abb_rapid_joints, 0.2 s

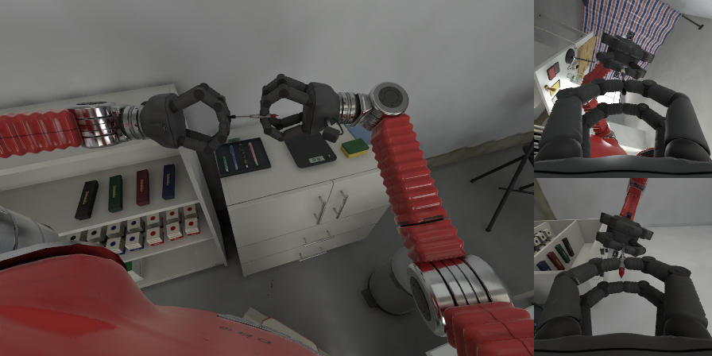R joints 47 -10 -35 72 106 -81 -65, 415 230 1225, -50 87 0, 1 0 100, 2, tips 18 -10 131, 18 9 131, -18 6 129, -18 -6 129. L joints 99 106 -120 133 7 34 -96, 361 256 1230, 50 -87 2, 30 19 94, 0, tips 18 8 130, 18 -7 130, -18 -6 130, -18 6 130. Torso joints 570. Camera 83 36 1489, 56 30 -77, 47 -88 0
T_ROB_R: MoveAbsJ [46.5,-9.8,-34.6,71.9,106.0,-80.9,-65.0], vmax, fine, tool0;
T_ROB_R: g_MoveTo 2.1;
T_ROB_R: Set_thumb [18.4,-9.5,130.5];
T_ROB_R: Set_index [18.4,8.6,130.8];
T_ROB_R: Set_middle [-18.4,5.9,128.9];
T_ROB_R: Set_ring [-18.4,-5.9,129.0];
T_ROB_L: MoveAbsJ [99.4,106.1,-119.7,132.8,7.0,34.0,-96.5], vmax, fine, tool0;
T_ROB_L: g_MoveTo 0.0;
T_ROB_L: Set_thumb [18.5,8.1,129.9];
T_ROB_L: Set_index [18.4,-7.4,130.5];
T_ROB_L: Set_middle [-18.4,-5.5,129.7];
T_ROB_L: Set_ring [-18.4,6.2,129.5];
Set_torso [569.8];

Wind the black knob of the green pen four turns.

T_ROB_R: MoveAbsJ [46.5,-9.8,-34.6,72.0,106.0,-80.9,-65.0], vmax, fine, tool0;
T_ROB_R: g_MoveTo 0.0;
T_ROB_R: Set_thumb [18.4,-1.7,125.8];
T_ROB_R: Set_index [18.4,-4.2,123.1];
T_ROB_R: Set_middle [-18.4,-3.6,122.7];
T_ROB_R: Set_ring [-18.4,3.6,122.9];
T_ROB_L: MoveAbsJ [103.8,106.8,-124.4,132.8,5.0,33.8,-113.5], vmax, fine, tool0;
T_ROB_L: Set_thumb [18.4,4.3,127.3];
T_ROB_L: Set_index [18.4,0.1,126.8];
T_ROB_L: Set_middle [-18.4,1.1,126.3];
T_ROB_L: Set_ring [-18.4,-0.1,126.0];
